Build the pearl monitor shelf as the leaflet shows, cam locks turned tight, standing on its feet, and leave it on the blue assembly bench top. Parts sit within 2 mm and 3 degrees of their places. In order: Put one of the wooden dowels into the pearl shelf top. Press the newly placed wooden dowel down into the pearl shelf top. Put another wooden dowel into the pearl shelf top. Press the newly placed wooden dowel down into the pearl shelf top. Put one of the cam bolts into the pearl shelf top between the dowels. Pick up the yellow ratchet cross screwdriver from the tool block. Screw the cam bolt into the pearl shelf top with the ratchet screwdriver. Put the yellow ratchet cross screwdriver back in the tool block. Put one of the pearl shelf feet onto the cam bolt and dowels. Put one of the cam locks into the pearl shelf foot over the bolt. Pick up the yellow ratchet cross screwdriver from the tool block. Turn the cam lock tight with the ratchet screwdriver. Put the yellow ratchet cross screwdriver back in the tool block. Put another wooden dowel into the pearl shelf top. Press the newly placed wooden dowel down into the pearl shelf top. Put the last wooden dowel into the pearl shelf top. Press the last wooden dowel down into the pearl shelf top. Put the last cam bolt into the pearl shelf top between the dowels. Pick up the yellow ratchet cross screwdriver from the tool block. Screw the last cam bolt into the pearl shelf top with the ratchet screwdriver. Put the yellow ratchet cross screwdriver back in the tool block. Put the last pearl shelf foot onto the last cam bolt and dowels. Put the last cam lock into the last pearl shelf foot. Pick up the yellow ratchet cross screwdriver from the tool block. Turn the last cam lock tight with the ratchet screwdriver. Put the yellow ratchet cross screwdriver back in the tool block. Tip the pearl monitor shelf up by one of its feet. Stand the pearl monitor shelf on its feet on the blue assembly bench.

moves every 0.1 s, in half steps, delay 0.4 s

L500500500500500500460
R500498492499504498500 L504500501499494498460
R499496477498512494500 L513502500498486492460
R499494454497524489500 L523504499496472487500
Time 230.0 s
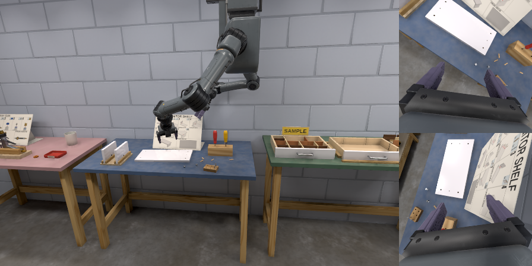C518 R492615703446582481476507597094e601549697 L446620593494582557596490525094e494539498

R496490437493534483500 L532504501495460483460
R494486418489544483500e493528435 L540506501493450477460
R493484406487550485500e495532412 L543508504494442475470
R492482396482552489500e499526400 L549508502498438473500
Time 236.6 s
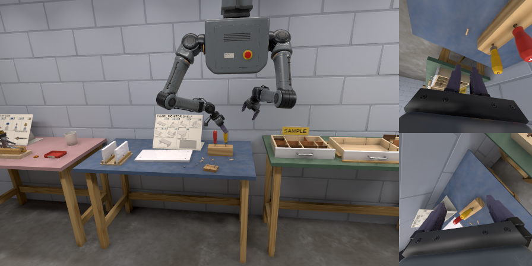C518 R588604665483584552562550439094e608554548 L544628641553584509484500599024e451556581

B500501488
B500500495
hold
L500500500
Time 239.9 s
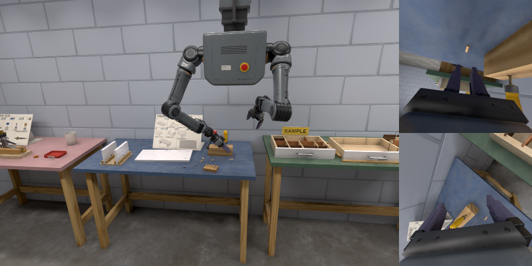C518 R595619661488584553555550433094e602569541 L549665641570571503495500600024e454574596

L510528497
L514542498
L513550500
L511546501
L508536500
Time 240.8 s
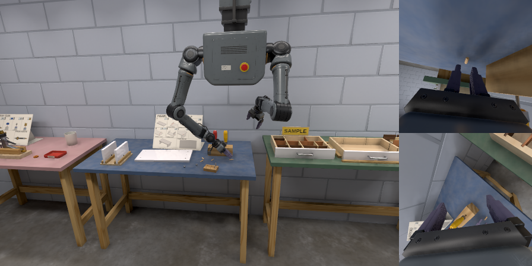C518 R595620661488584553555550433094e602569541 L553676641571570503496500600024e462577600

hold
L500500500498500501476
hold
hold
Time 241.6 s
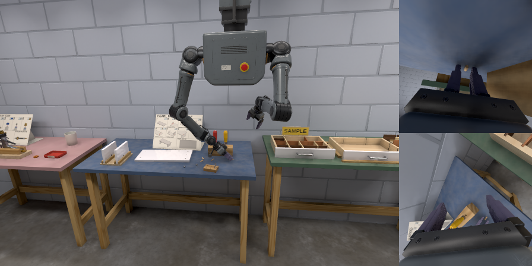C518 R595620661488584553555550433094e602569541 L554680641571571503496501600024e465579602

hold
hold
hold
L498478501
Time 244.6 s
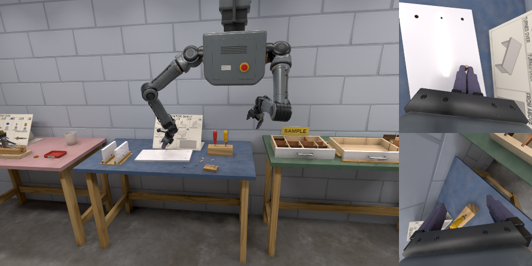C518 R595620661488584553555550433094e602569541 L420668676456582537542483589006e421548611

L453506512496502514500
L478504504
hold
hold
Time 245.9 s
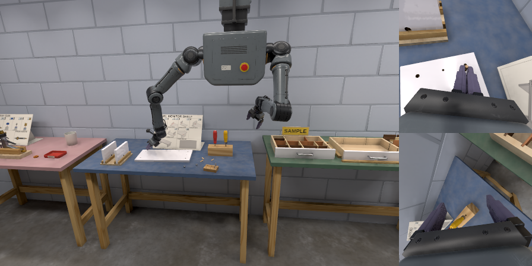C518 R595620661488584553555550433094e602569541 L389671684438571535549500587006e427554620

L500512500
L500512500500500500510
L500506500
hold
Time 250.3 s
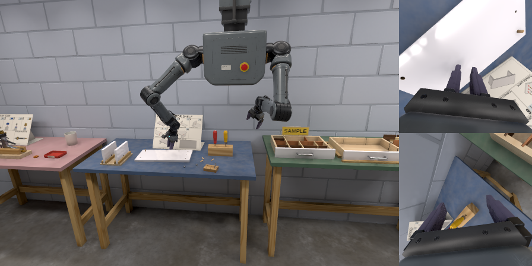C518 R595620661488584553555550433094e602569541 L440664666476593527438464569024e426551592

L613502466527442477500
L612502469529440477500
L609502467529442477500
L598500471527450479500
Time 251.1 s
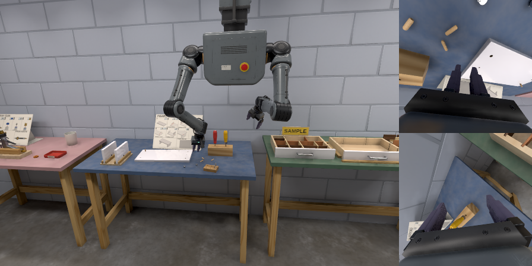C518 R595620661488584553555550433094e602569541 L490665651480588544403488479024e462566567

L506500498502498499500
L500500500
hold
hold
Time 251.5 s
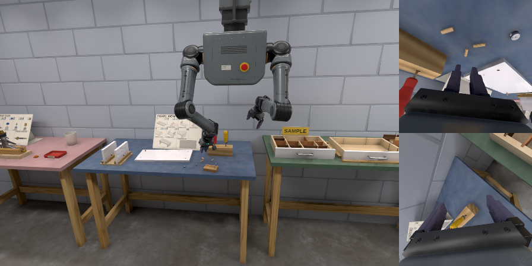C518 R595620661488584553555550433094e602569541 L502665647478584550409501458024e477567562

hold
L499522504
L498544509
L497556511498498501500
L497558509
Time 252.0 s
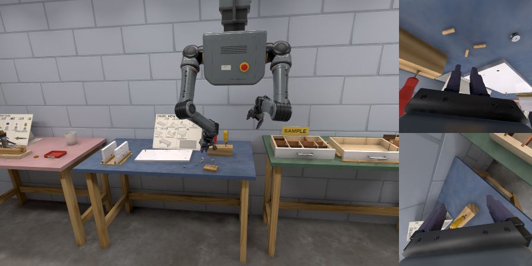C518 R595620661488584553555550433094e602569541 L502665647478584550409501458024e478567562

L498546509
L497530505
L498514501
L500504500
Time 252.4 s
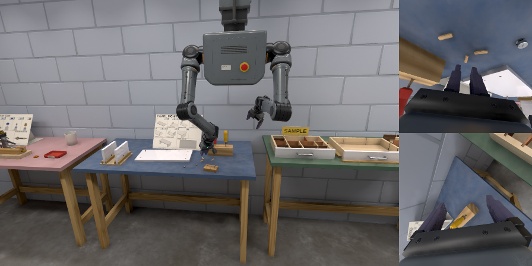C518 R595620661488584553555550433094e602569541 L501673649477584549410500457024e480570566

hold
L500500500500500500476
hold
hold
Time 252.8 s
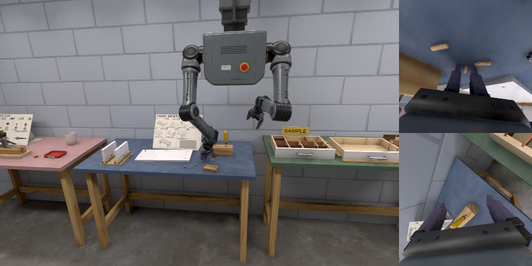C518 R595620661488584553555550433094e602569541 L501681650477584549410500457024e483573570

hold
hold
hold
hold
hold
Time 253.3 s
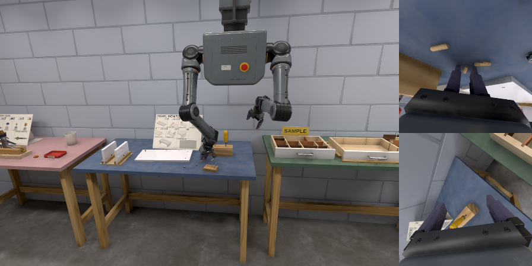C518 R595620661488584553555550433094e602569541 L501681650477584549410500457023e483573570

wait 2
L500480500
L496460501500504500500e476488482
L480450502494514502500e448482480
L457450504487528506500
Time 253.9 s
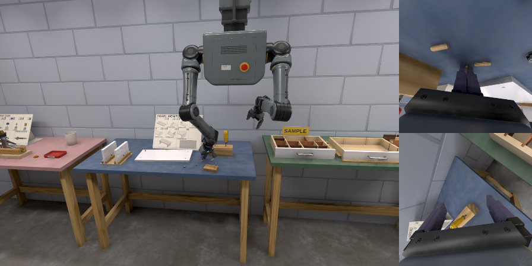C518 R595620661488584553555550433094e602569541 L501681650477584549410500457006e483573570

L427462507482542510500
L403476510477550515500
L390484510474552518500
L386488511475550520500
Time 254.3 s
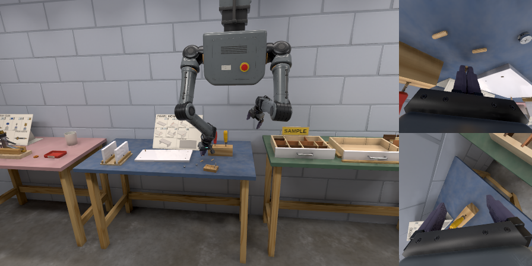C518 R595620661488584553555550433094e602569541 L498672650480585548407498464006e477570567

L384492510475546522500
L382496510474544525500
L382498510473542527500
L382500510471540529500
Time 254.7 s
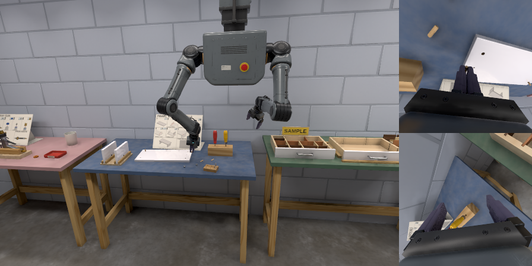C518 R595620661488584553555550433094e602569541 L477667652485591539402483503006e453563569

L379504509468538533500e451480561
L379506509466538533500
L381508508463538536500
L387508507459536537500
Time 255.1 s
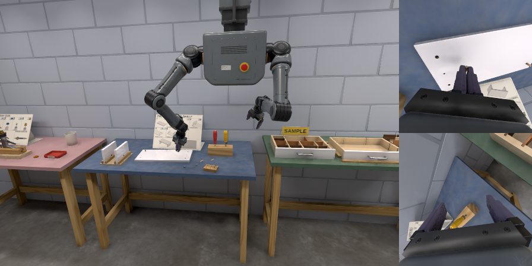C518 R595620661488584553555550433094e602569541 L451666655478594527414468540006e435554578

L393508507455534538500
L402510506453530539500
L412510505453528539500
L424508504453524539500
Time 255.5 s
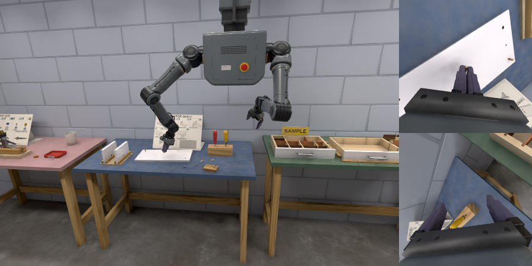C518 R595620661488584553555550433094e602569541 L424667657458590511440463571006e426551592

L438506502456520536500
L454506501463516530500
L469504501473510523500
L484504501483506513500
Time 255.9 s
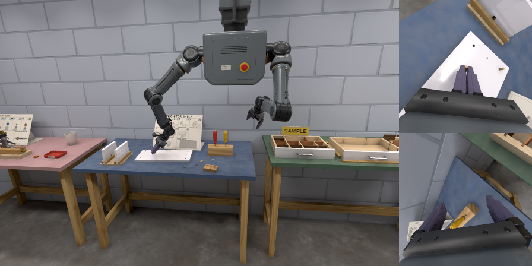C518 R595620661488584553555550433094e602569541 L402669658434574494468479593006e426554608

L494502502492502507500
L500502500
L502502499
hold
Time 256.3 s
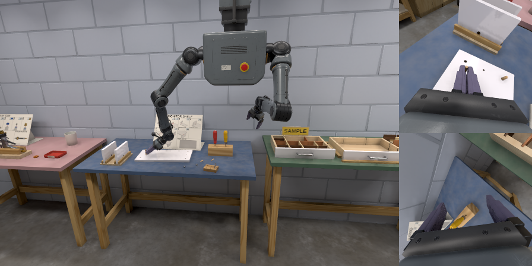C518 R595620661488584553555550433094e602569541 L392670659419556485480498598006e433560621

L498500501
L485502498
L469506495500502500500
L460506491
L460508491
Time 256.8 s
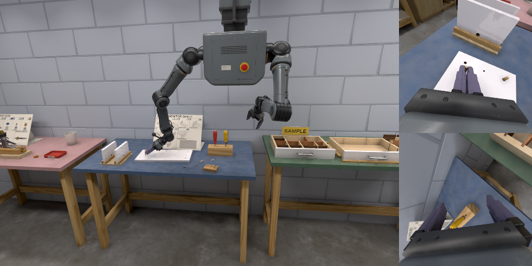C518 R595620661488584553555550433094e602569541 L392670659418554484481500598006e435562623

L471510494
L487512498
L496514499
L498514501
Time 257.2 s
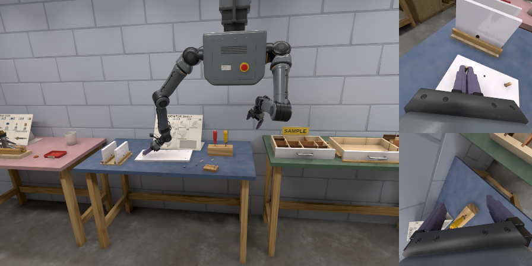C518 R595620661488584553555550433094e602569541 L386671658417554485482500598006e435561624

L500512500
L502510499500500500510
hold
L500502500
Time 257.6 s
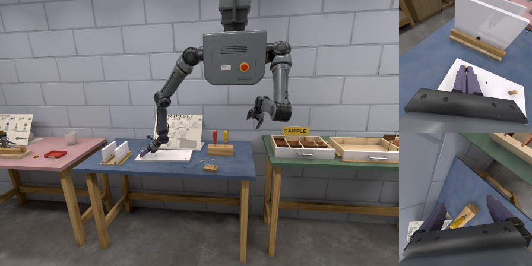C518 R595620661488584553555550433094e602569541 L382674657418554485482500598006e438563626

hold
hold
L502502499
hold
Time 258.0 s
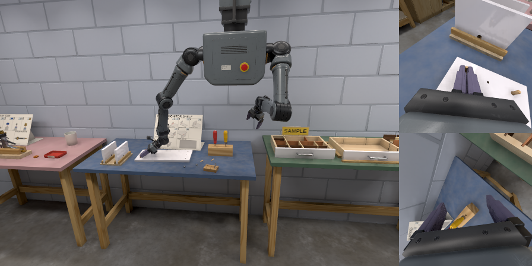C518 R595620661488584553555550433094e602569541 L382675657417554484482500598006e440565627

hold
L501482498
L501466496500500494500
L489466491504500480500
L486478488508500464500
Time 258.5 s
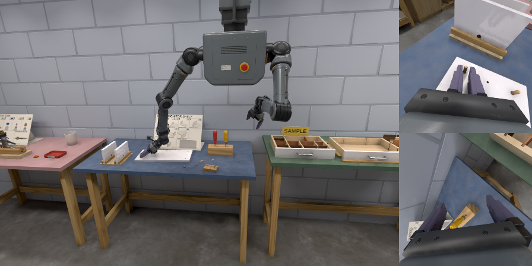C518 R595620661488584553555550433094e602569541 L382675657417554485482500598016e440565627

L485488486508500456500
L488494487508500456500
L493500490506498465500
L498508492504498478500
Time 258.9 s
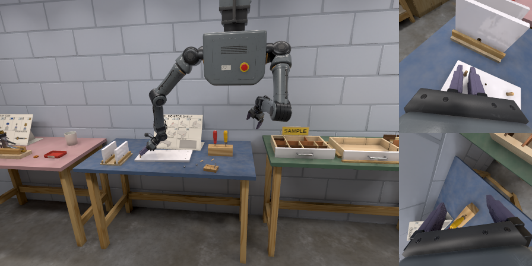C518 R595620661488584553555550433094e602569541 L381670655424563486482500598016e431558621

L501512498503500489500
L501514498
L500514500
L500516500
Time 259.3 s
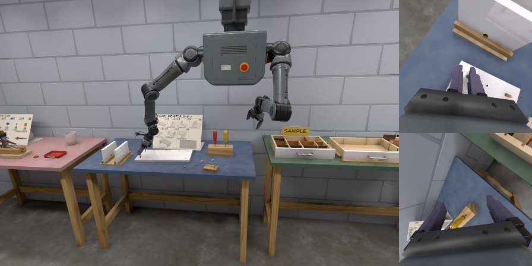C518 R595620661488584553555550433094e602569541 L379669653444582489481500598016e421548615

L499518498
L499520498
hold
hold
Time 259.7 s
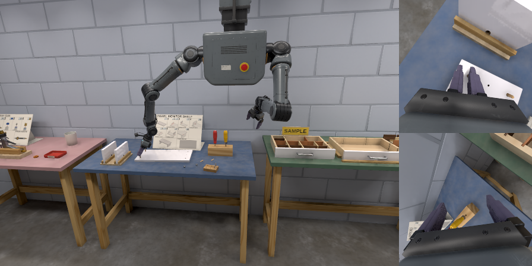C518 R595620661488584553555550433094e602569541 L379671653447584490481500598016e422548615

hold
L503486497
L511462495500498500508
L534452490510494497500
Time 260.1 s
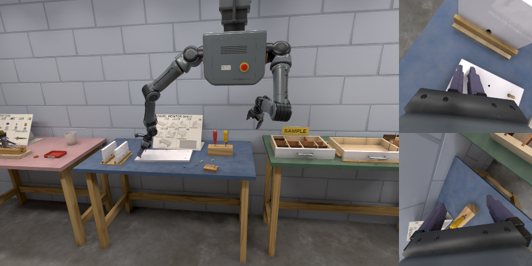C518 R595620661488584553555550433094e602569541 L379672653447584490482499598015e423549615

L570460481519488494500
L600480470526482490500
L616496468530480487500
L619502464530478487500
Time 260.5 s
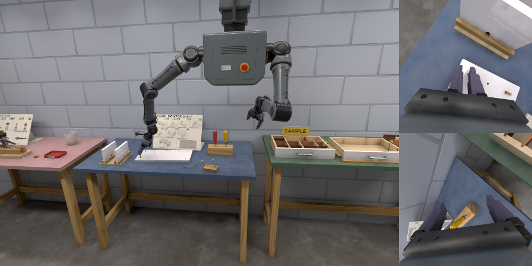C518 R595620661488584553555550433094e602569541 L381667652447584491480498598016e420546613

L619502464527478486500
L619502464525476484500
L617502465523476485500
L616502463518476484500
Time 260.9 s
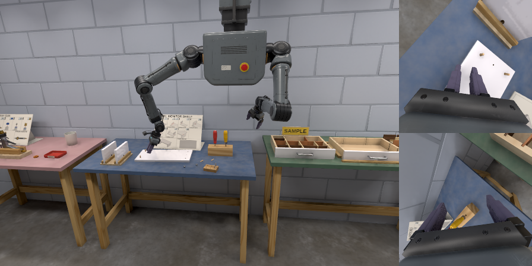C518 R595620661488584553555550433094e602569541 L403663646455589502467481592023e414536604

L617502465518476482500
L617502465516476483500
L618502463512476484500
L618502463509474483500
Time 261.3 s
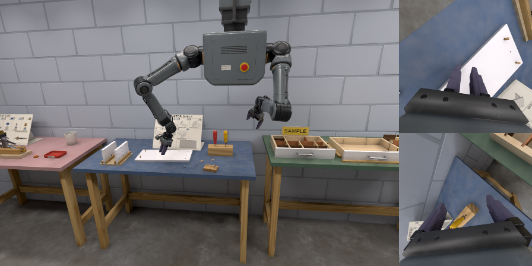C518 R595620661488584553555550433094e602569541 L429663637464593511448470580023e416536595

L616502463509474483500
L616500461505474482500
L618500463503472482500
L618502463501472483500
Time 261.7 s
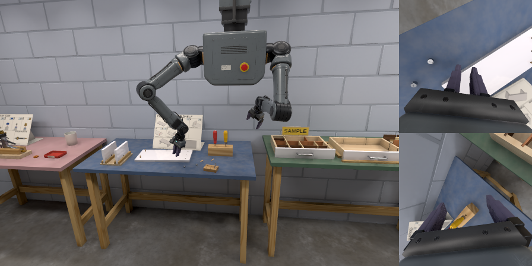C518 R595620661488584553555550433094e602569541 L455663629474595514430471565023e421542586

L618502461497474482500
L615500459495472483500
L616500461493472483500
L612500462492474486500
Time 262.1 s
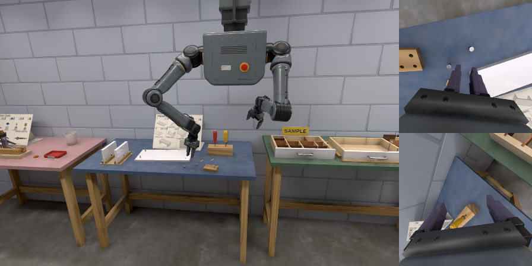C518 R595620661488584553555550433094e602569541 L481663621484598513414479547023e432551577

L598500466490476486500
L574500474491482490500
L547500482494488493500
L522500491
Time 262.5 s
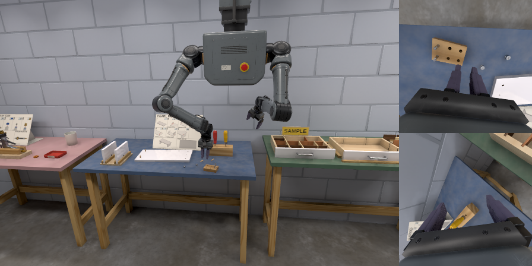C518 R595620661488584553555550433094e602569541 L507664612494600507404493528023e446559570

hold
L500500500
hold
L500502500
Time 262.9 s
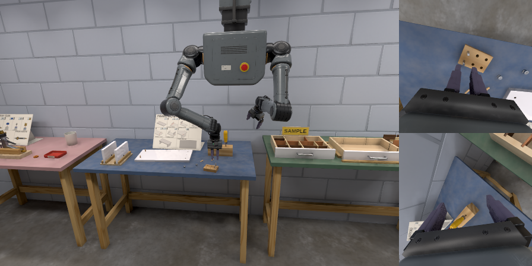C518 R595620661488584553555550433094e602569541 L521664606500600501401500517023e458563565

L500516500498500501500
L502532499
L502540501
L502540499
L500532500
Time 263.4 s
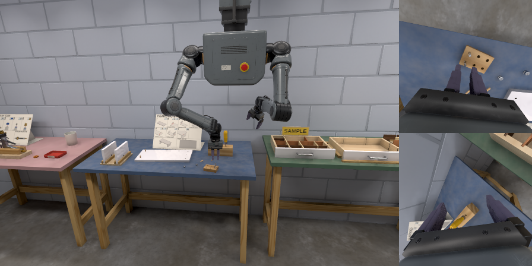C518 R595620661488584553555550433094e602569541 L522664606500600501401500517023e458563565

L500522500
L500510500
hold
L500500500
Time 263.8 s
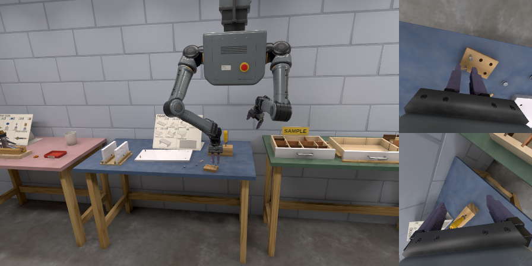C518 R595620661488584553555550433094e602569541 L522672606500600500401500517023e463565565

L500500500500498500476
hold
hold
hold
hold
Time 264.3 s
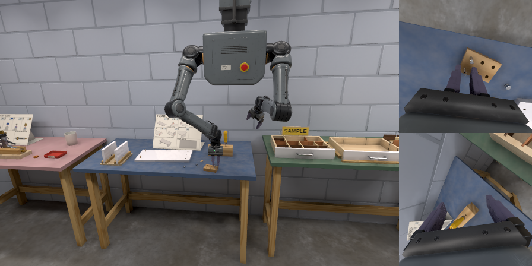C518 R595620661488584553555550433094e602569541 L522675606500600500401500517023e464566566

hold
hold
hold
L500480500
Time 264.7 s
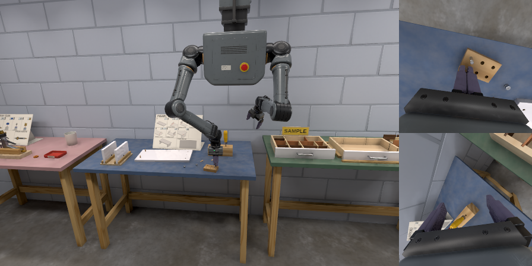C518 R595620661488584553555550433094e602569541 L522675606500600500401500516005e464566565

L498458501
L487444506503492503500
L472440512506478505500
L452460523509460508500e478484490
L433488533512446511500
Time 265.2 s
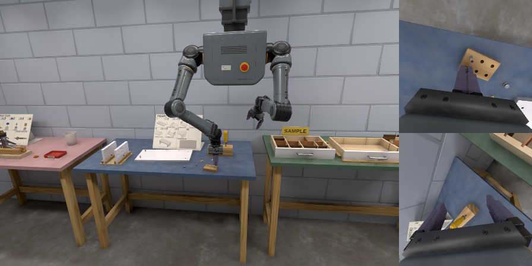C518 R595620661488584553555550433094e602569541 L522672606500600500401500516005e463565565

L424502537514438511500
L423504536516436510500
L421504536517436507500
L419504537518436505500
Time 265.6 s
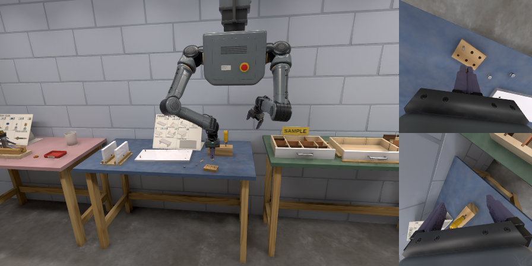C518 R595620661488584553555550433094e602569541 L514662610496600504400496493005e458561563

L421504536520436503500e520486477
L424504537519436501500
L422504538520436498500
L421504536520436498500
